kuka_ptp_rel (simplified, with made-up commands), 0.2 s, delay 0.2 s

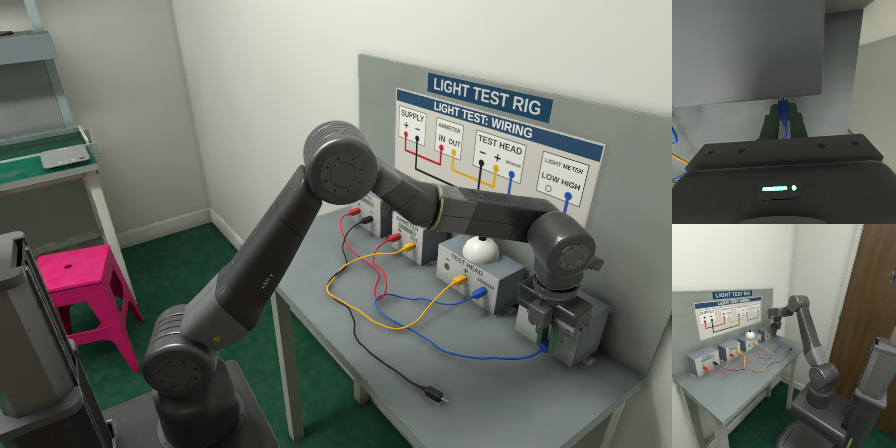R joints 22 48 56 4 69 -27, 642 -295 919, 14 1 -99, 6 -100 0, 14. Torso joints 376. Base. Camera 16 -673 1537, 41 77 -49, 87 -49 -4

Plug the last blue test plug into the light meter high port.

PTP_REL {A1 -0.09, A2 0.42, A3 -0.96, A4 0.15, A5 0.36, A6 -0.18}
GRIP(0.0)
